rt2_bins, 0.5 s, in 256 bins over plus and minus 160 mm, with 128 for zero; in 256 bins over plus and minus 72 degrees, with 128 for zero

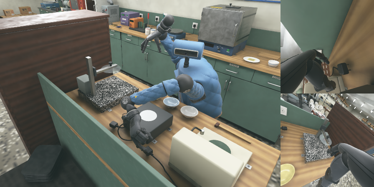R 430 38 321, 0 0 -100, 100 0 0, 96, tips 17 -13 122, 29 106 123, 6 107 125, -18 107 121. L 467 656 87, -75 30 -59, -30 -95 -10, 38, tips 17 -9 124, 27 -83 125, 6 -44 75, -13 -40 67. Camera 506 1251 741, 0 -84 -54, -100 0 1

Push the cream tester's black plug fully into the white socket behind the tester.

0 128 128 128 128 128 128 0 128 128 128 128 128 128 128 128 128 128 128 128 128 130 94 127 127 127 179 128 124 128 128 135 128 128 128 128 128 128 128
